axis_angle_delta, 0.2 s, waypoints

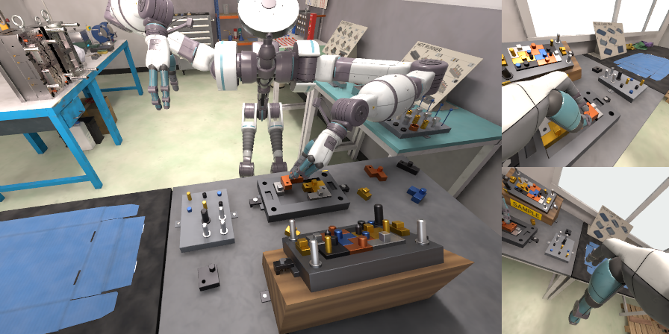R 551 -338 284, 0 0 -100, 100 0 0, 119, tips 21 -14 152, 30 130 154, 6 130 155. L 720 71 88, -7 -56 -83, -98 20 -5, 0, tips 21 -45 153, 24 -73 155, 8 -50 83. Base. Camera 1270 -65 573, -77 -1 -64, 0 100 -1

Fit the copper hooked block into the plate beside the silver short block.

right position: 0.0 0.0 0.0
left position: 0.1 0.2 -0.1; rotation: -0.94 0.14 0.31 3.2; thumb: 0.3 -2.2 -0.7; index: 0.4 2.3 -0.9; middle: 0.0 -0.1 0.0
base: 0.0 0.0 0.0
